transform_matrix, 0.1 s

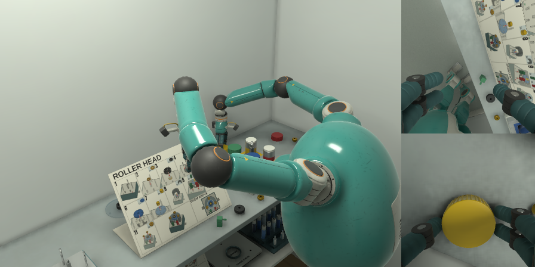R 572 -357 24, -3 0 -100, -17 99 0, 56, tips 0 -37 145, 12 37 147, -12 37 147. L 376 266 341, 0 1 -100, 72 -69 0, 56, tips 0 37 145, 12 -36 146, -12 -36 146. Base. Camera -179 1151 979, 44 -77 -46, -88 -48 -4
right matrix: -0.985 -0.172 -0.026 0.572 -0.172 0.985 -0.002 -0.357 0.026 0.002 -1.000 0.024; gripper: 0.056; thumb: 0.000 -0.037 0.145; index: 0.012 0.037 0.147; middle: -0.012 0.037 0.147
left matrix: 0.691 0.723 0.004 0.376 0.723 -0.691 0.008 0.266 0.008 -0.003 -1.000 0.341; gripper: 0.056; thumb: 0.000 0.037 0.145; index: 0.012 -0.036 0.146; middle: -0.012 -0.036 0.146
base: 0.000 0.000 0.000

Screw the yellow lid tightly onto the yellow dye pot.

right matrix: -0.985 -0.171 -0.025 0.572 -0.171 0.985 -0.002 -0.357 0.025 0.002 -1.000 0.021; gripper: 0.036; thumb: 0.000 -0.020 0.142; index: 0.012 0.023 0.145; middle: -0.012 0.024 0.145
left matrix: 0.691 0.723 0.003 0.376 0.723 -0.691 0.008 0.266 0.008 -0.003 -1.000 0.341; gripper: 0.057; thumb: 0.000 0.038 0.145
